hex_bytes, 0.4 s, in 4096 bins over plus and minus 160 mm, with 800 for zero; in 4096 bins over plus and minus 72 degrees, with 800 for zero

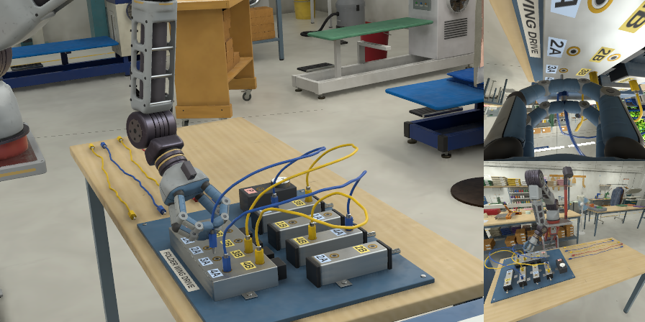R -99 575 1317, 44 69 -58, 80 -1 59, 0, tips 18 -4 131, 18 4 132, -18 7 130, -18 -7 130. Base. Camera 661, -2 31 95, 100 7 0

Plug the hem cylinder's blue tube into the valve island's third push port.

83F82B887800800800FFF800800800800800800800800800800800800800800800
